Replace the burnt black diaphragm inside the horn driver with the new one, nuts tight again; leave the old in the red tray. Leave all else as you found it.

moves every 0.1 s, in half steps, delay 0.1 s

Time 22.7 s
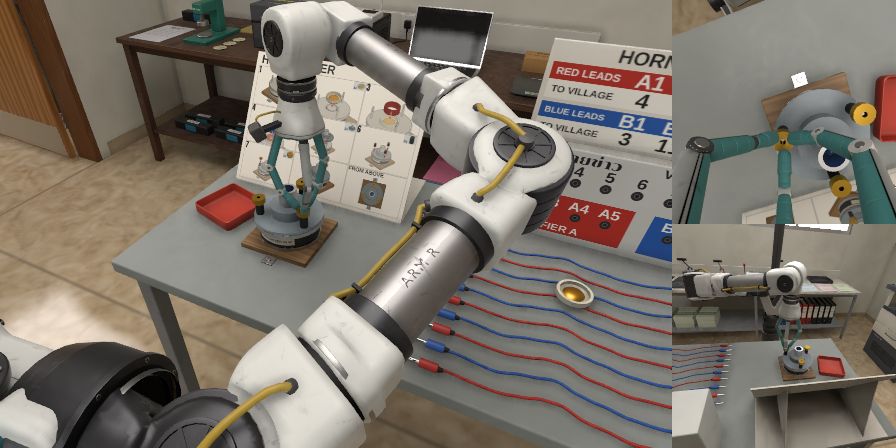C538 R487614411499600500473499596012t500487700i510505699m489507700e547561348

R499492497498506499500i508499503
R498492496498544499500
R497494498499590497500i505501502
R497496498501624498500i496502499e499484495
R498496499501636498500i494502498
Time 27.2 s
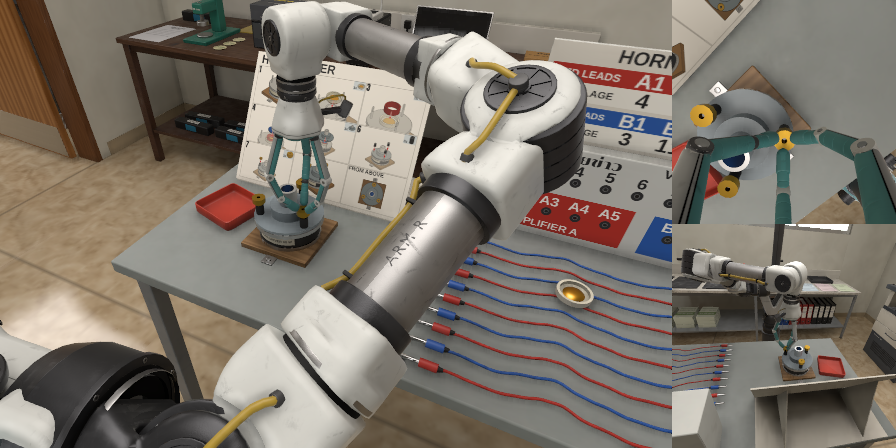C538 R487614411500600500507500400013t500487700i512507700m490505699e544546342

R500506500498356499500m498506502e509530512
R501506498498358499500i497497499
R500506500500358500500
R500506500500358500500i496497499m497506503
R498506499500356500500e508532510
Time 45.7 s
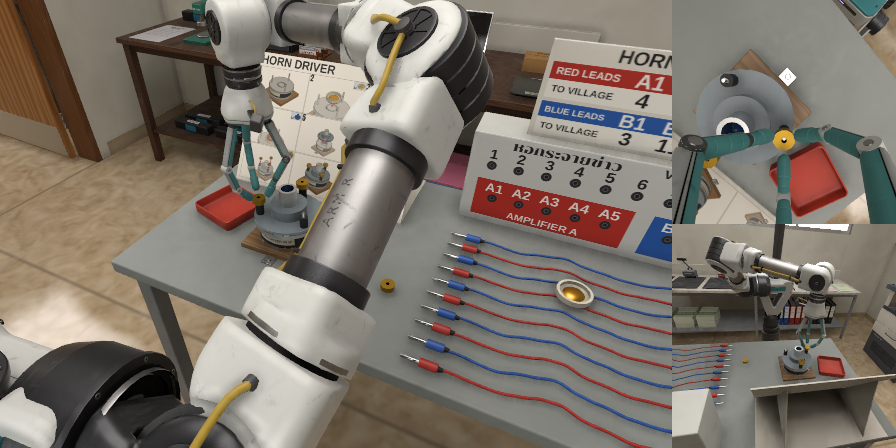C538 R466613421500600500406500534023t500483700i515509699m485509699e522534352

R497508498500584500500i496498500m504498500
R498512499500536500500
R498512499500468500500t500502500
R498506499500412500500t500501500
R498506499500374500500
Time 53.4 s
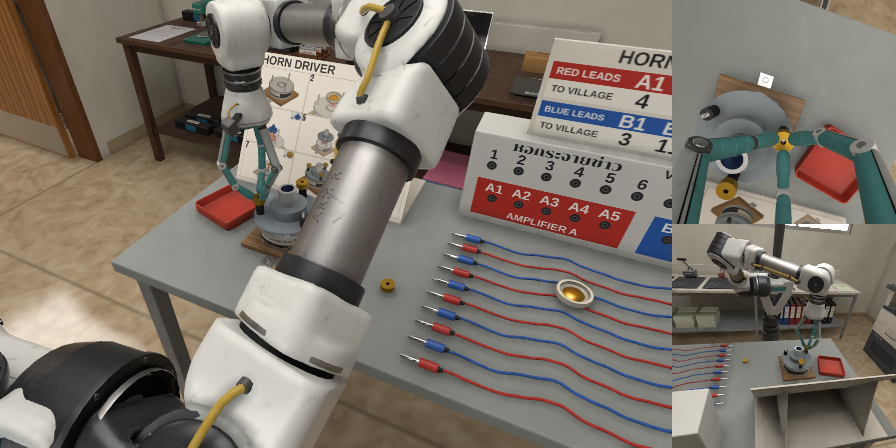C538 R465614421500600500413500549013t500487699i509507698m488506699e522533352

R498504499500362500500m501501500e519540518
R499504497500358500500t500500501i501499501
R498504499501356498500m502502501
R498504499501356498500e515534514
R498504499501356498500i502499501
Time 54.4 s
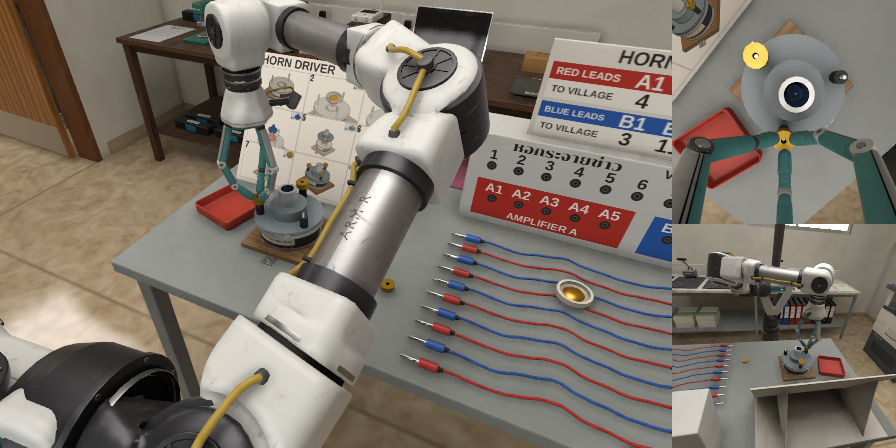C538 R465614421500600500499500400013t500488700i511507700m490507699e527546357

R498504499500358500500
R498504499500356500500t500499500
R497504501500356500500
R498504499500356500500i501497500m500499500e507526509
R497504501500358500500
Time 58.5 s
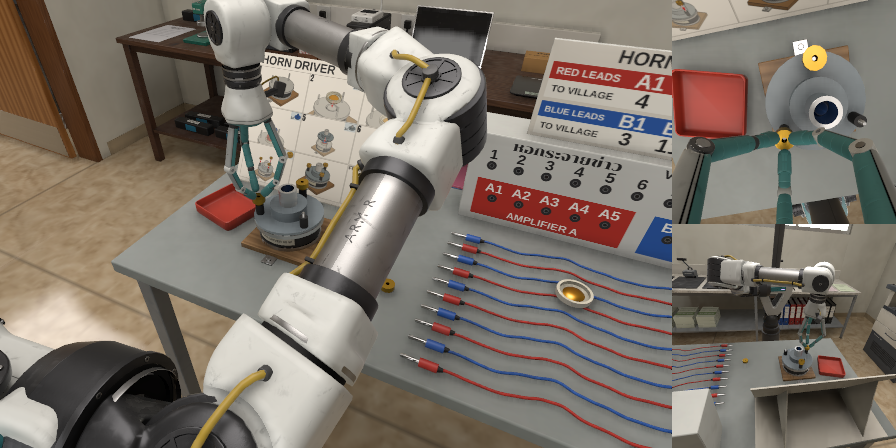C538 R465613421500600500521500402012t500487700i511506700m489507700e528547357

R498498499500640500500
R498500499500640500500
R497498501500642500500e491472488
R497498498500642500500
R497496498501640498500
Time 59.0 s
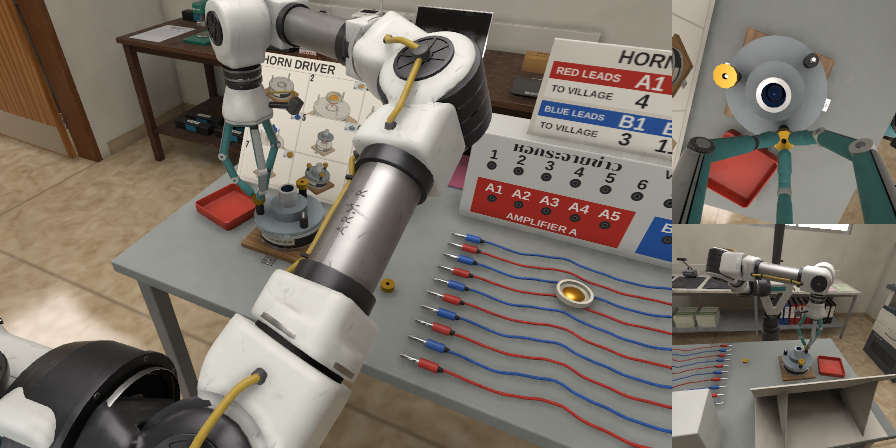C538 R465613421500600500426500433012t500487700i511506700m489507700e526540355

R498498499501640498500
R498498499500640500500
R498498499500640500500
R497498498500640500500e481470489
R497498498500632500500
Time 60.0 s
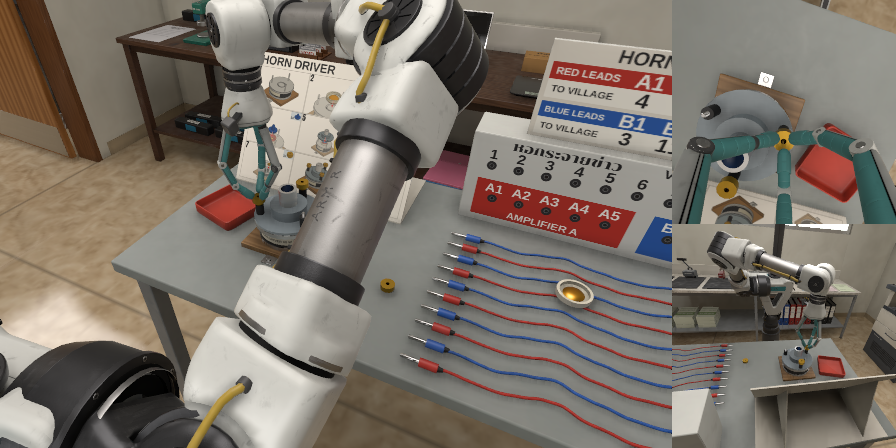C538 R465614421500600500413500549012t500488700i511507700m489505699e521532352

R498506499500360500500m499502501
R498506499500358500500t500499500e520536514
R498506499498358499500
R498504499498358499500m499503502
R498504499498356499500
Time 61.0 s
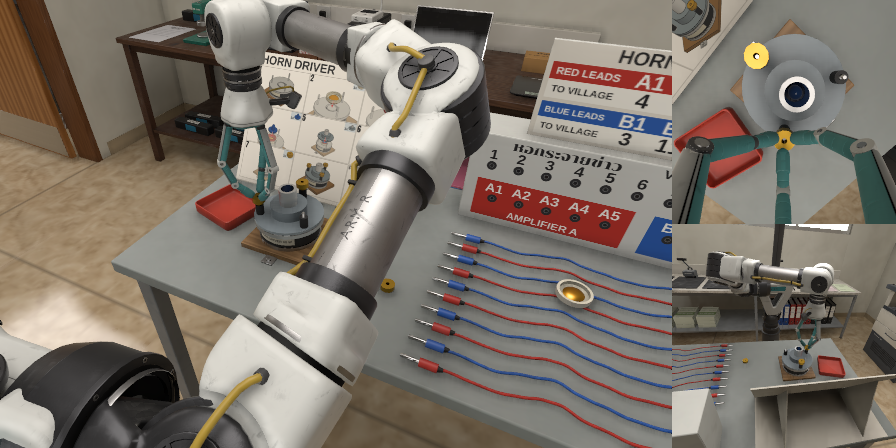C538 R465614421500600500499500400013t500487700i512507700m490504699e528546357

R500506500498358499500i498497499m497506502
R500506500500358500500e508528510
R498506499500358500500m497506503
R498506499501356498500m497506503
R498506499501356498500i498496499m496506503
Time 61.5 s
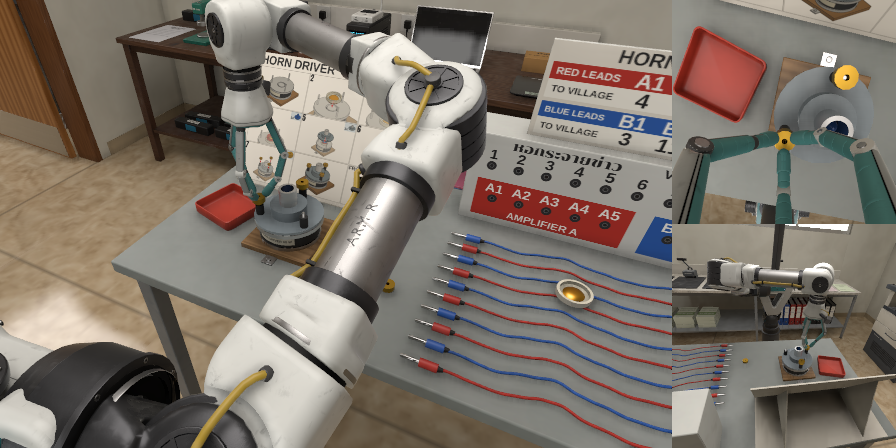C538 R465614421500600500586500449013t500487700i512508700m490506699e528551359

R498506499500356500500
R501506498500356500500i497496498e508526507
R500506500500358500500
R498506499500358500500
R498508499500358500500i496497499m496506502
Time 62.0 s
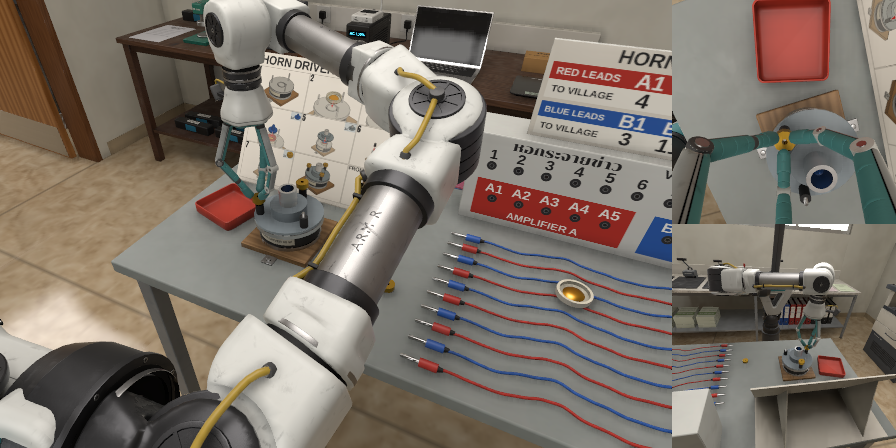C538 R465614421500600500587500549011t500487700i510504698m489506700e529555361

R500508500500356500500i500502501
R502508501500356500500i502503501e506524506
R500506500500356500500e504520505
R499506502500358500500
R499506502500364500500
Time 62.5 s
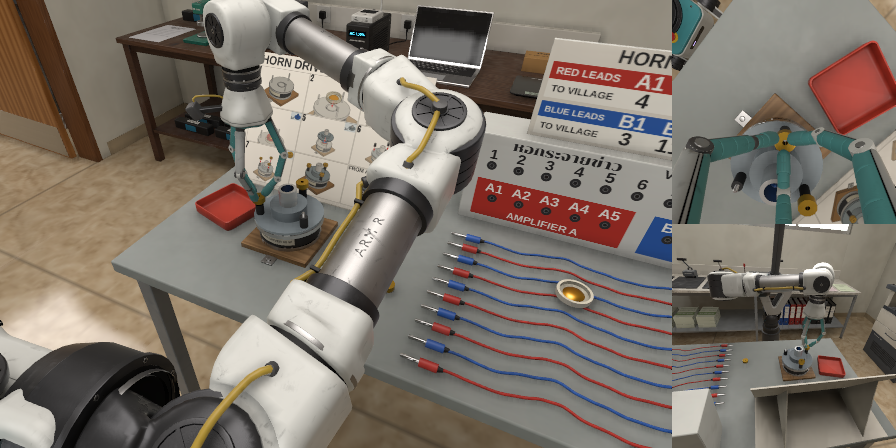C538 R465614421500600500502500600013t500487700i510506699m488506699e530559362

R499506502500404500500i501501501
R497506501500448500500m497507503
Ri501502501
Ri502502501
hold
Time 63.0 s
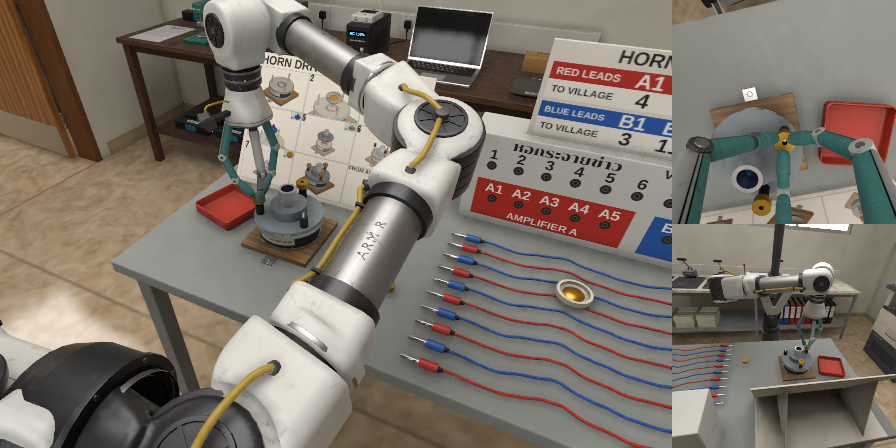C538 R466614421500600500461500592013t500487700i510506699m488506699e530561362

Ri502502501
R496500502m498507503
R496494502500506500500
R497492501500544500500i502502501
R498494499500588500500i500499500m498505501
R499494497500624500500m501496498e500486496
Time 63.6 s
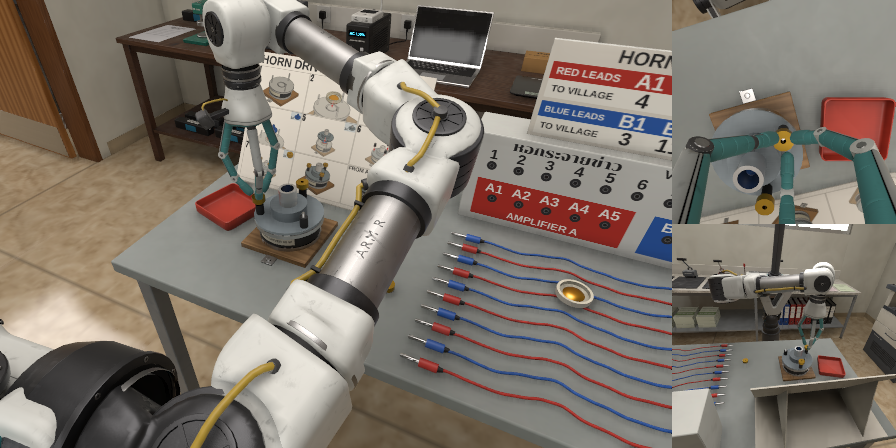C538 R465613421500600500490500600018t500487700i512507700m487512702e529560362

R498498499500636500500i499499499m502494497
R498498499500640500500
R498498499500640500500e499484495
R497498498500642500500
R497498498502642501500
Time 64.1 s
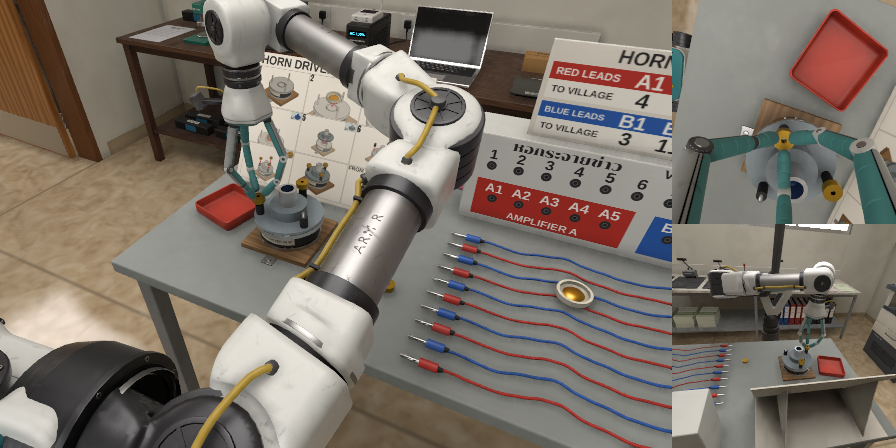C538 R465613421500600500574500567013t500487700i511506699m489507699e529555361

R497500498502640501500
R498500499500640500500e501482491
R498498499500640500500
R498496499500640500500
R498498499500640500500
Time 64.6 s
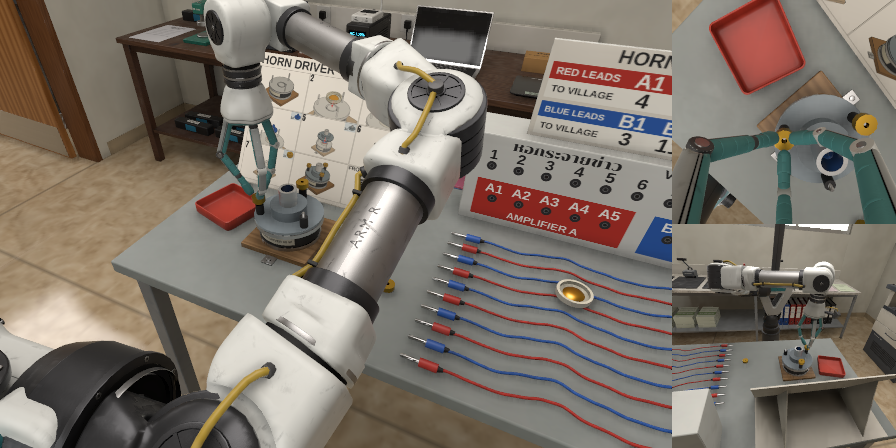C538 R465613421500600500595500469013t500487700i511506699m489507699e529551359

R498498499500640500500
R498498499500642500500e495478492
R497498498501640498500
R497498498500640500500
R497498498500640500500
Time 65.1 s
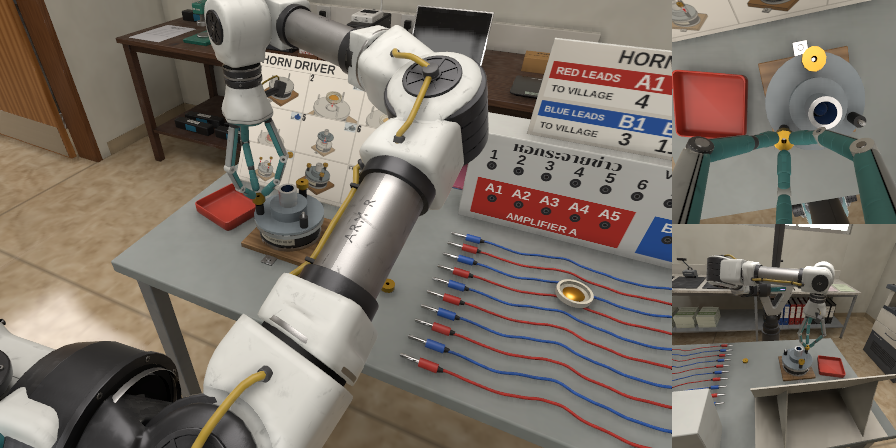C538 R465613421500600500521500402013t500487700i511506699m489507699e528546357

R498498499500642500500e489474491
R498498499500642500500
R497498498500640500500
R497498498500640500500
R498498499500640500500
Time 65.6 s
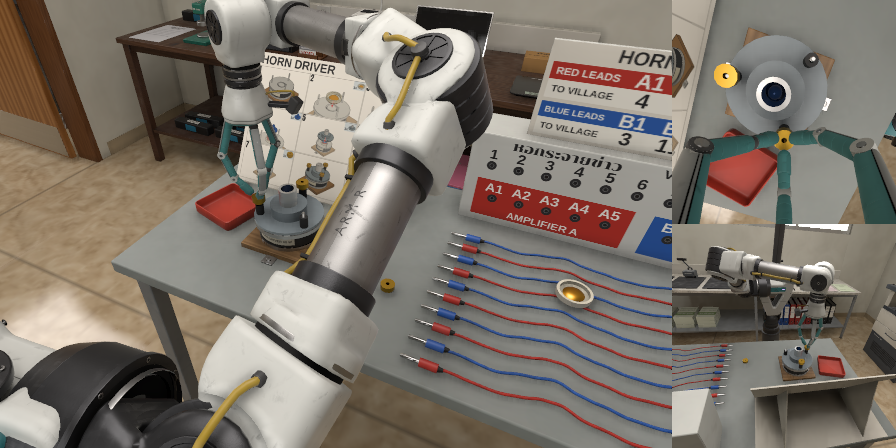C538 R465613421500600500426500433013t500487700i511506699m489507699e526540355

R498498499500640500500
R498498499500640500500e483470490
R497498498500640500500
R497496498500640500500
R497500498500632500500
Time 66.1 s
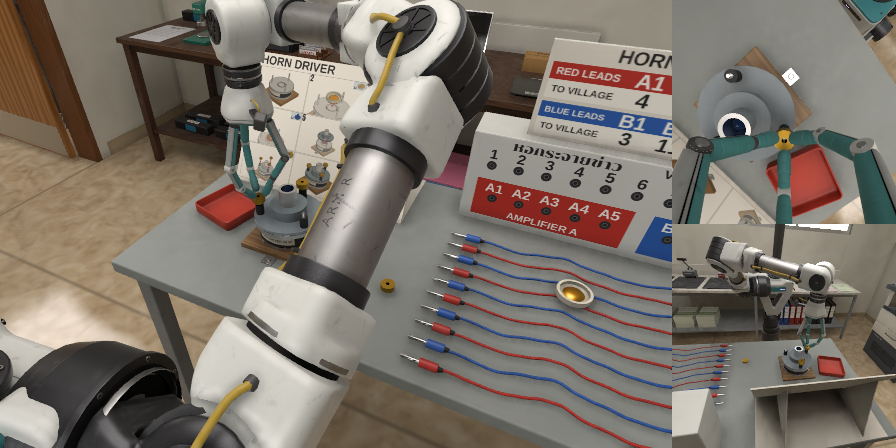C538 R465613421500600500405500530013t500487700i511506699m489507699e522533352

R500506500500594500500
R498512499500542500500
R498510499500472500500
R497504498500416500500
R498504499500382500500
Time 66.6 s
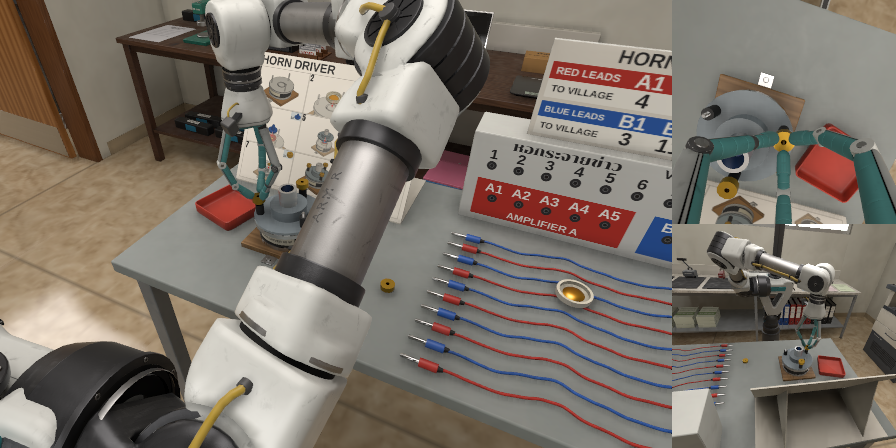C538 R465614421500600500413500550014t500487699i511507699m488506699e522532352

R498504499500368500500m502500500e521536515
R498504499500366500500
R497504501498364499500
R497504501498364499500m503501500
R498504499498364499500t500501500
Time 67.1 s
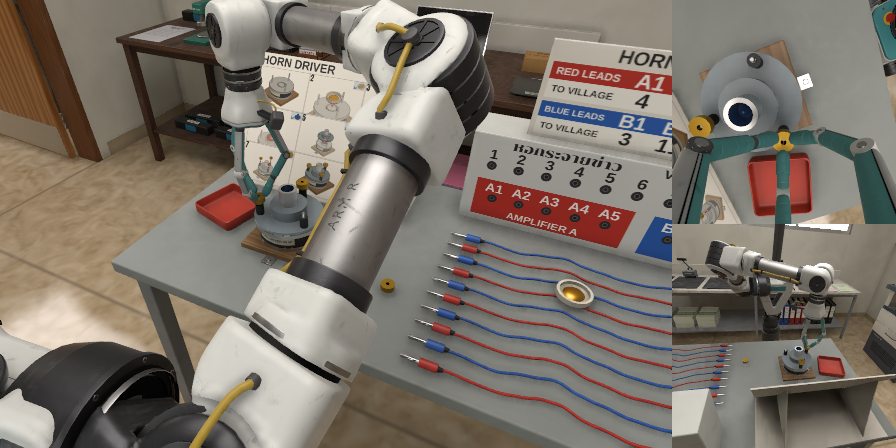C538 R465614421500600500410500456014t500487699i511507699m488506699e525539355

R498504499500364500500e515536514
R498504499500364500500
R498504499500364500500
R498504499500364500500i499499501m503501501e510528511
R499504497500364500500
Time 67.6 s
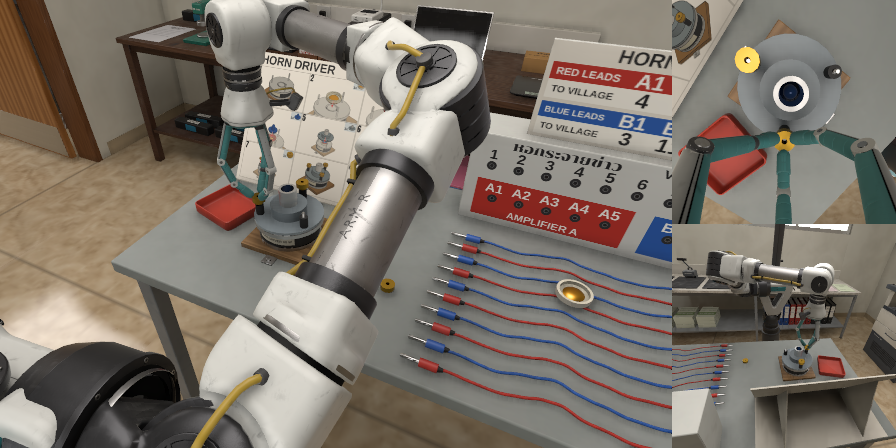C538 R465614421500600500487500401013t500488699i512507699m489506699e527545357

R498504499500364500500
R498506499501364498500t500499500
R500506500501364498500
R498506499501364498500i498497499m502503499
R500506500500364500500e505528512
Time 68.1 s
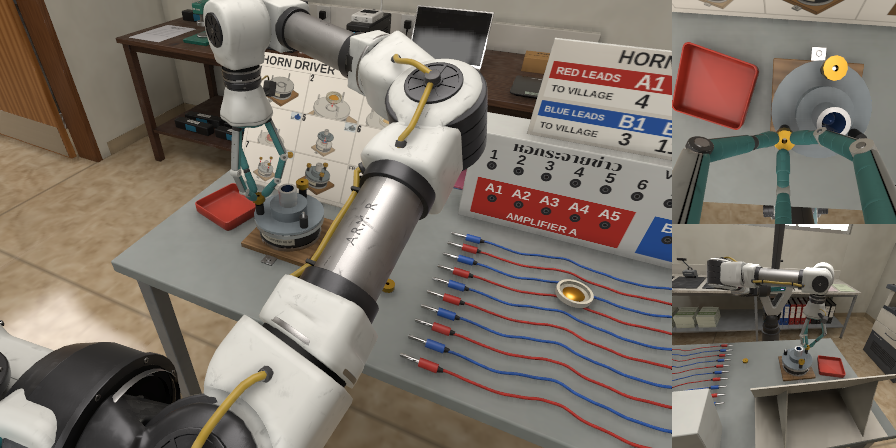C538 R465614421500600500576500435014t500487699i512507700m489505700e529550359

R500506500500364500500
R498504499500364500500m503502500
R498504499500364500500
R497504501498372499500e503522506
R498504499498408499500
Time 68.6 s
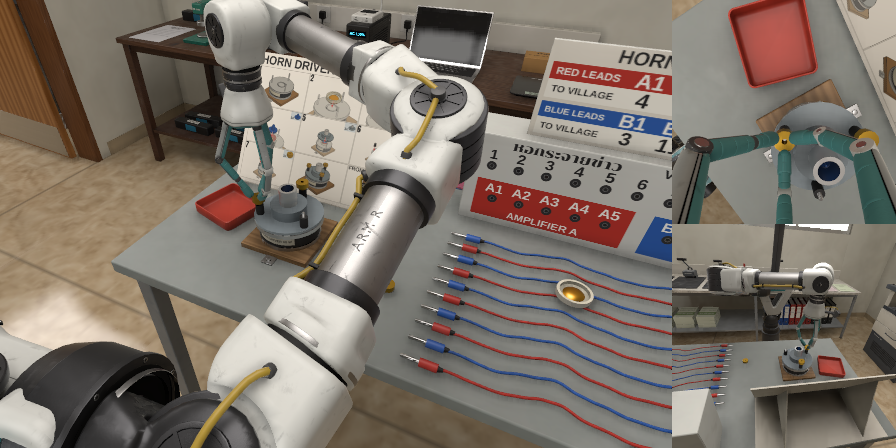C538 R465614421500600500596500528014t500487699i512506699m489507699e529555360

hold
R498504499
Ri497498500
R498504499500498500500
Rt500497500i500501500m499503500
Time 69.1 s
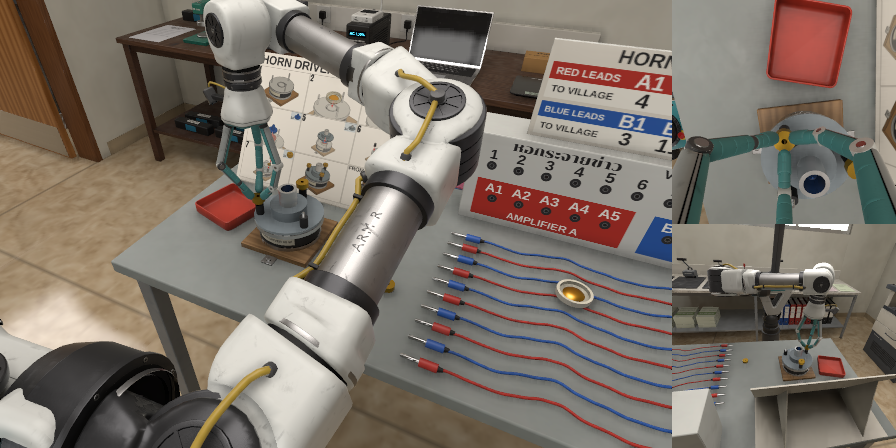C538 R465614421500600500588500547013t500487699i511506700m489507700e529555361

R498500499t500491500i506504500m493506500
R498494499500506500500t500490500i509506500m490507500
R498492499500546500500t500494500i511506500m490506500
R497492498500590500500i505503500m496500500
R497496498500624500500i501501500m500498500
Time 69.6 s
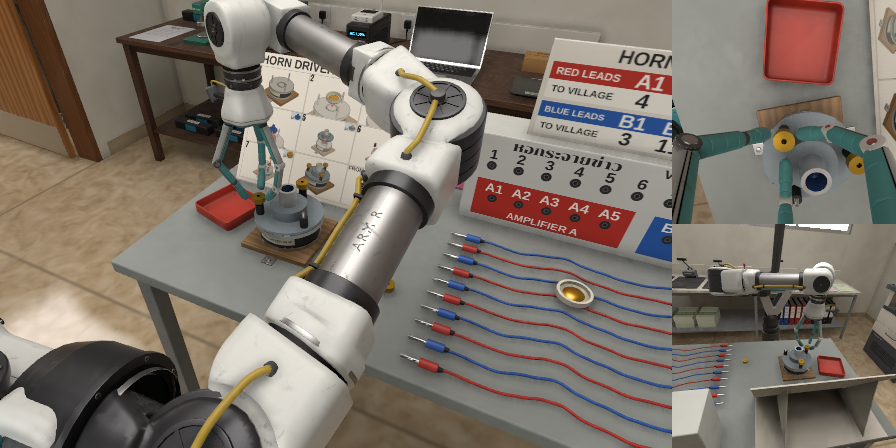C538 R465613421500600500598500517036t500477699i522512699m479513699e529554360

R498500499500628500500i499500500e500484493
R498506499500594500500
R498512499
R498520499
R498520499
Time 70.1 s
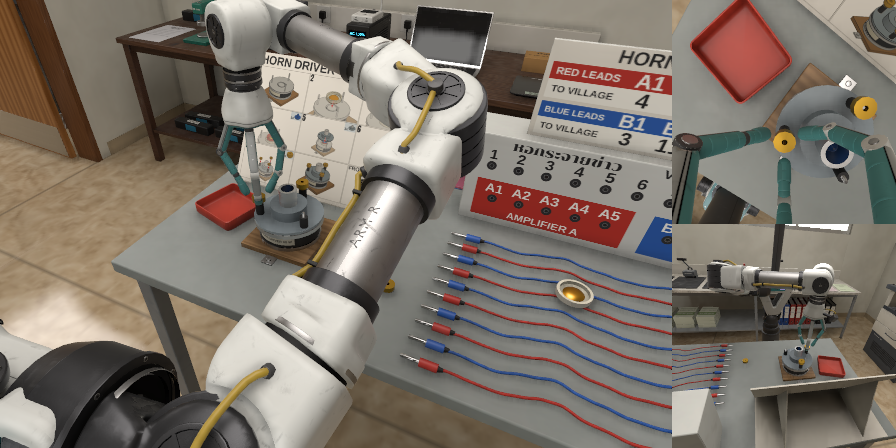C538 R465615421500600500594500467035t500477699i521512699m480512699e529552359

R498514499
R497506498
hold
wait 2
Rt500503500i498499500m502498500
Rt500505500i493496500m504497500
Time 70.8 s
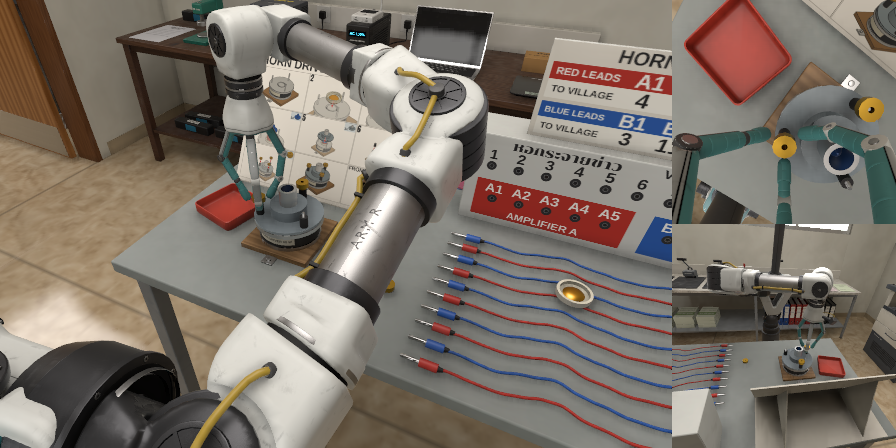C538 R465617421500600500594500467034t500477699i521512699m480512699e530553360

Ri492495500
Rt500505500i496498500m504498500
Rt500505500i500499500m504498500
Rt500501500i499499500m501500500
Rt500505498i490494497m507496497
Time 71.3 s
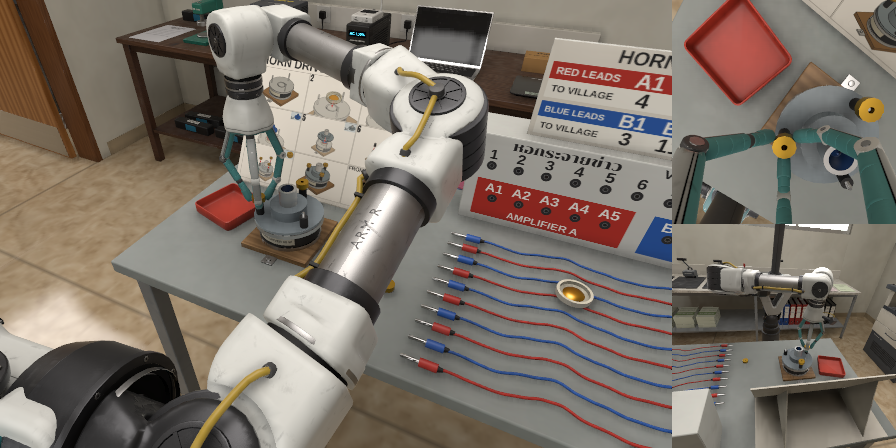C538 R465617421500600500594500467023t500483700i516509700m485509700e530553360

Rt500510496i483490494m513492495
Rt500511496m514492495
hold
R498498499501494498500
R498498499501454498500i485490494
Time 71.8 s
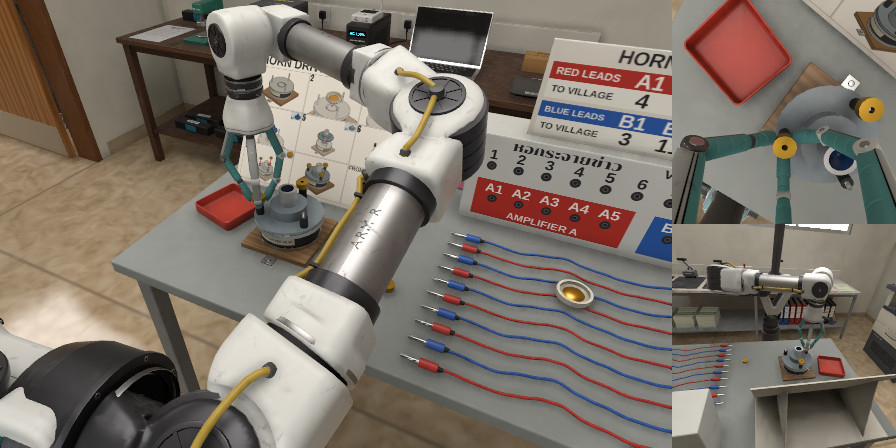C538 R465617421500600500595500468020t500484699i514509700m486508699e530553360

R498498499500410500500m514494495
R498498499500376500500
R498496499500372500500t500512496i483489492m516493494
R497492498500406500500t500513495i481488491m518492493
R498490499500450500500t500515495i479487491m520491492
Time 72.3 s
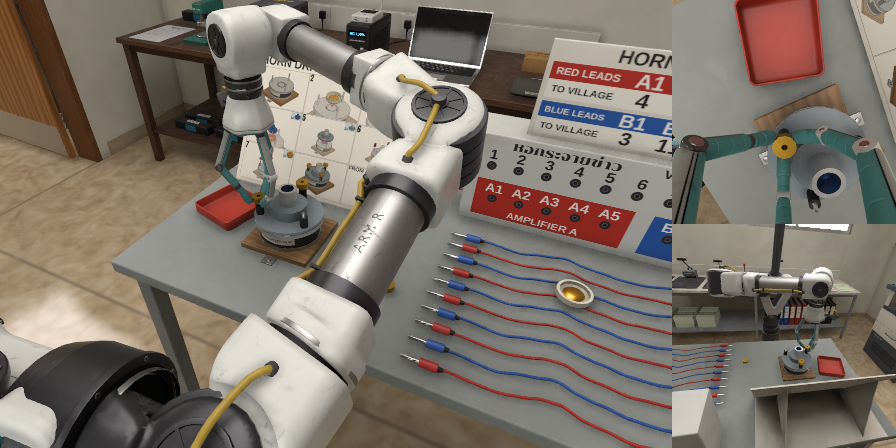C538 R465617421500600500593500536019t500484699i514508699m486508699e530557361

hold
Rt500509497i485490494m514494495
hold
hold
R497478498500508500500m514495495e495484497
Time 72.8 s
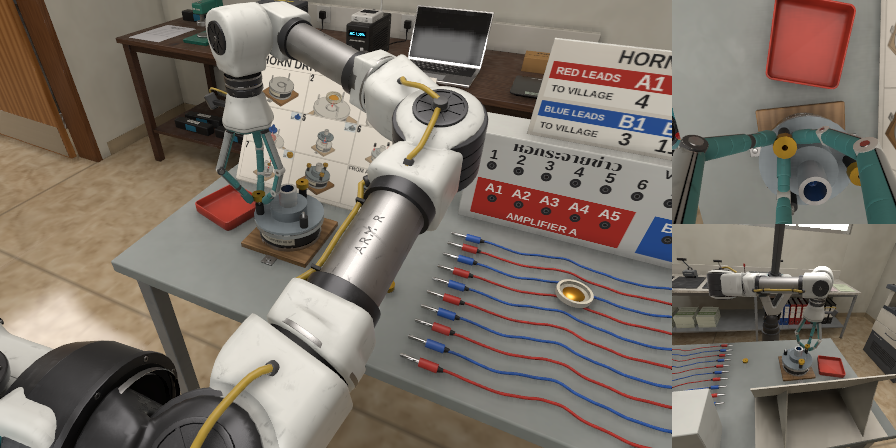C538 R466616421500600500588500548020t500484698i514508699m486508699e530557361

R493460496500520500500e490476497
R481440489500540500500
R466438480500558500500
R449456472500568500500
R437482465500568500500
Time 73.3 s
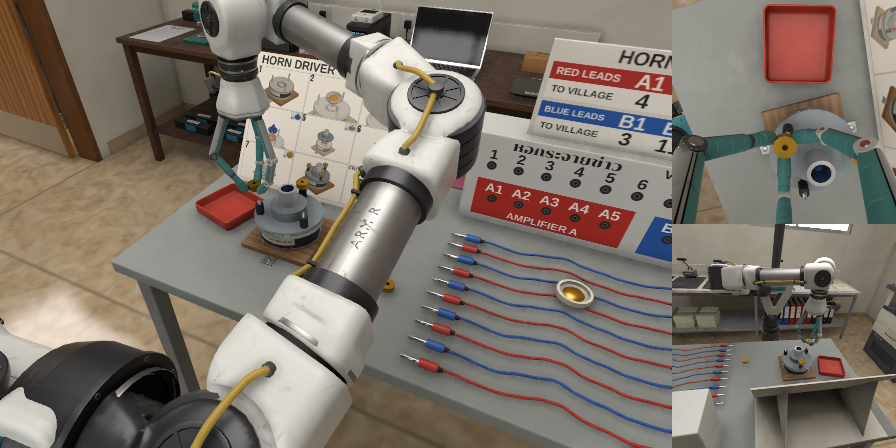C538 R462607419500600500597500525020t500484698i514508699m486508699e527550360

R432508462500568500500t500510497i483490493m515494495
R434528463498568499500t500509498i484491494m514494496
R435550464500576500500e478500513
R441570465500584500500t500511497i482489493m516493494e480504514
R452592472500594500500t500513496i480488492m518492493e488512512
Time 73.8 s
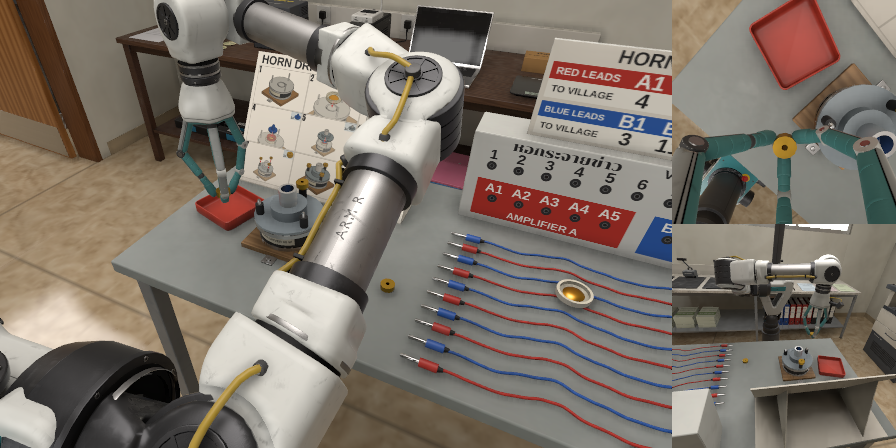C538 R449612412500600500596500472020t500484699i514508699m486508699e521548362

R462604478500598500500t500515495i478487491m520491492
R476604486500592500500
R484594491500580500500
R493574496500558500500
R497556498502536501500t500511496i482489492m517493493
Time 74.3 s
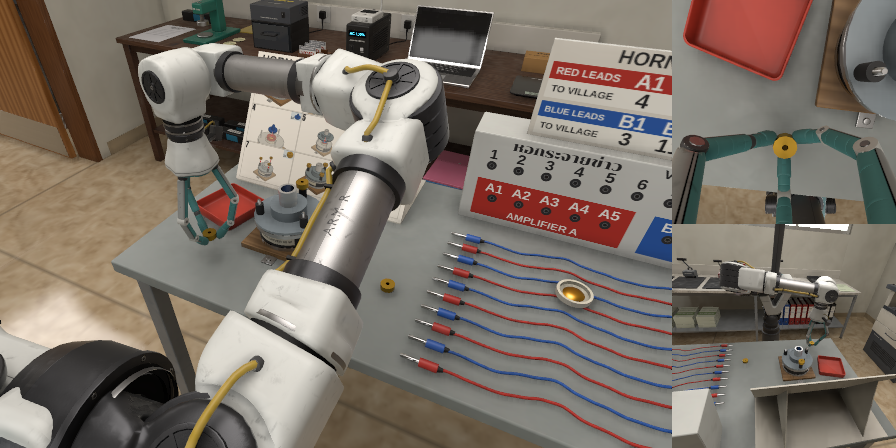C538 R443633408501600500559499419019t500484698i514508699m486508699e519553365

R499532497t500509498i485491494m514495495
R499514497502506501500i484490494
R498500499500502500500
hold
hold
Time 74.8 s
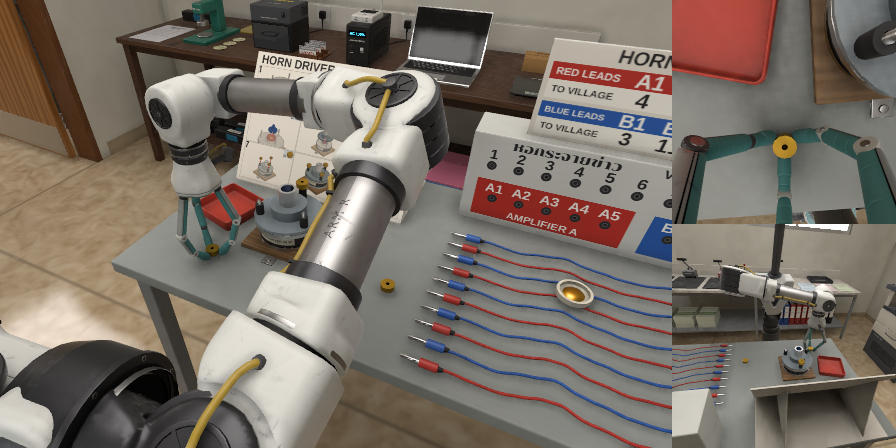C538 R443639408500600500549500413020t500484699i515508699m487508699e520554366

Rt500507498i487493496m510496497
Rt500502499i496498499m503499499
Rt500499500i501500500m499500500
Rt500499500i501501500m499501500
Rt500498500i502501500m499501500
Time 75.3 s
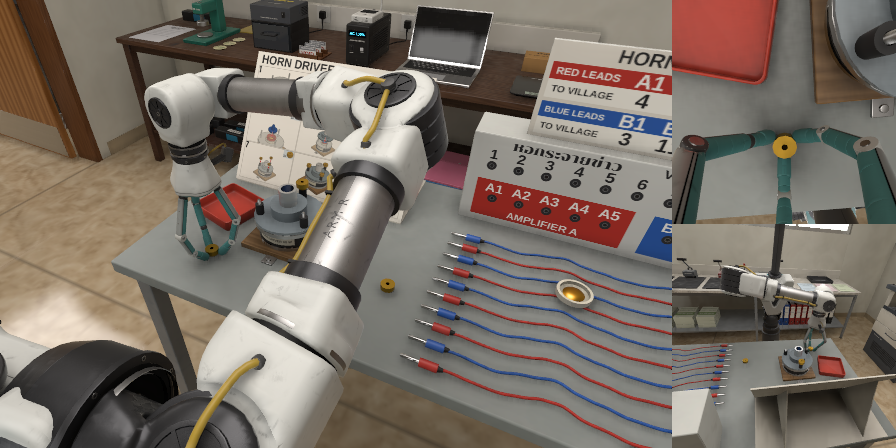C538 R442639408500600500549500413023t500482699i516509700m485509699e520554366

Rt500498500i502501500m499501500
Rt500496500i505502500m497502500
Rt500496500i505503500m496502500
Ri504503500
Ri503502500
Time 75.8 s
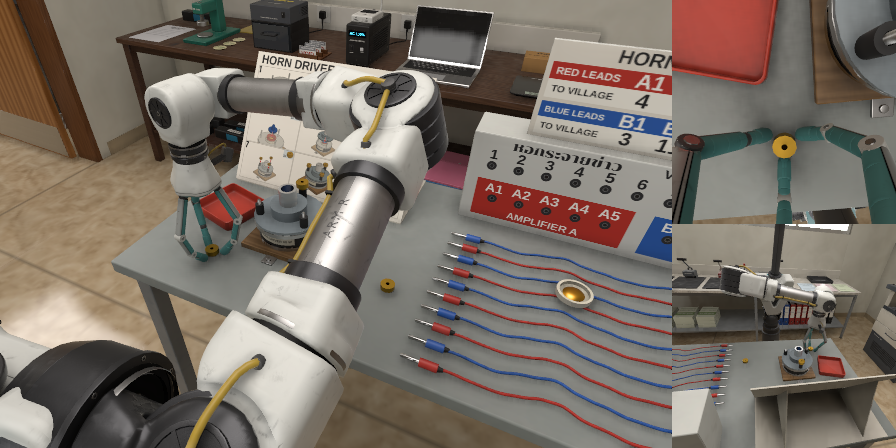C538 R443639408500600500549500413033t500477699i520511699m481511699e520554366

R498496499i500501500
R498478499500504500500i499500500
R498456499500512500500
R502422501500530500500i499499500e500458481
R505398503500548500500
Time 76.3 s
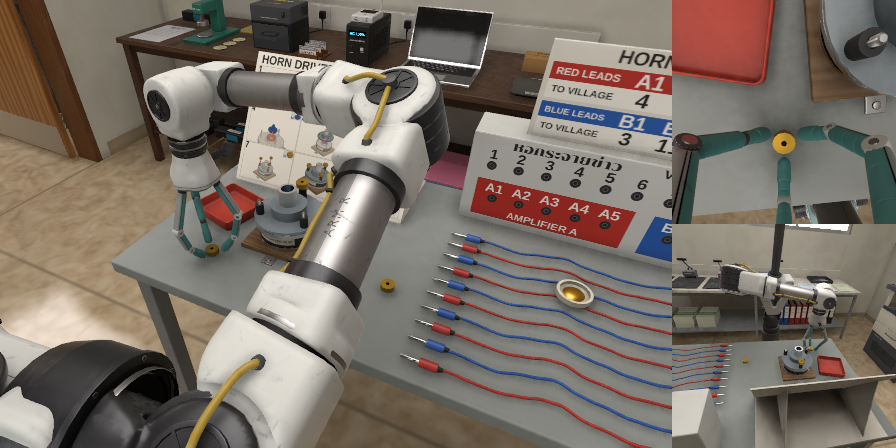C538 R443631408500600500540500408034t500477699i520512699m480512699e520551364

R517380510500562500500
R527374518500570500500
R547378530500574500500
R563388539498574499500
R582406550498574499500
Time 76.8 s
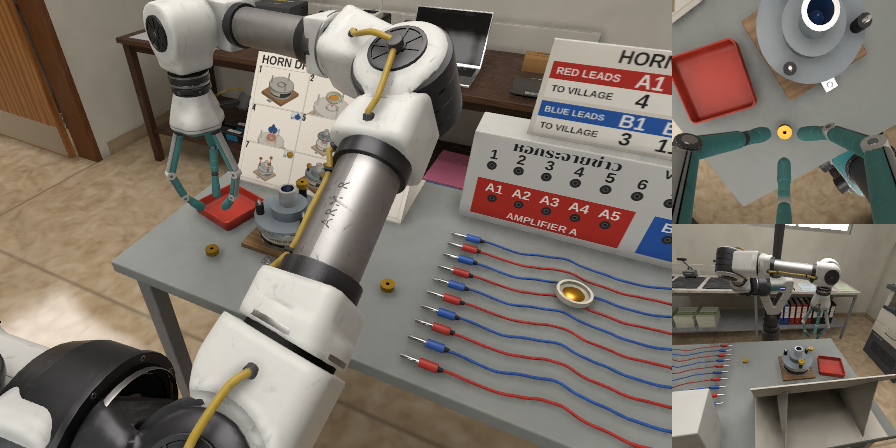C538 R450608413500600500494500400034t500477699i520512699m480512699e520539357

R595426559499574497500
R605448566501574498500
R610466569501574498500e512500491
R612490570501574498500e511508497
R609514567501572498500
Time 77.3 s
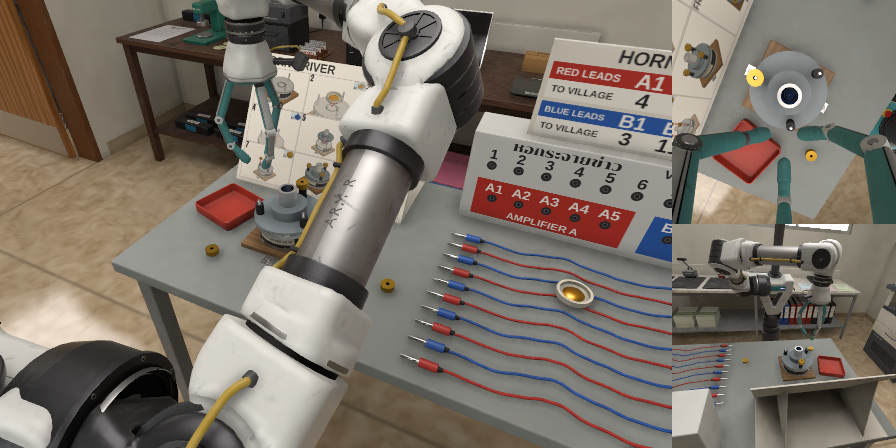C538 R473597427499600500442499419034t500477699i520512699m480512699e523536354

R583544551501568498500
R555568532501560498500
R525578517501544498500
R509568505501526498500
R500542500501512498500
